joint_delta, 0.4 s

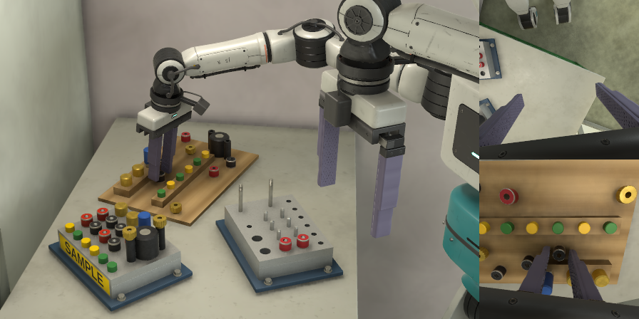R joints 98 70 -110 56 -87 76 -135, 476 -652 35, 7 -12 -99, 85 52 0, 33. L joints 139 13 -111 74 -43 98 -125, 437 57 344, 0 0 -100, 0 100 0, 128. Torso joints 318. Base. Camera 946 826 894, -36 -80 -47, -91 40 1

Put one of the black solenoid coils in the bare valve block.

R489499500498504489499500 B500500500
